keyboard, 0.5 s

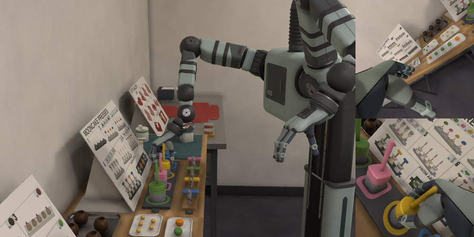R -66 573 1485, 1 97 -24, -98 -4 -18, 37, tips 12 8 104, 21 56 105, 6 58 105, -9 36 47. L 272 351 955, 0 100 0, 97 0 25, 81, tips 13 10 103, 18 -89 104, 3 -89 105, -11 -90 102. Base. Camera 625, 0 26 96, 100 2 0

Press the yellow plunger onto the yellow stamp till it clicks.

R> f8 x16 thumb 1 7 -4 index 0 -3 -1 middle 0 -3 -1
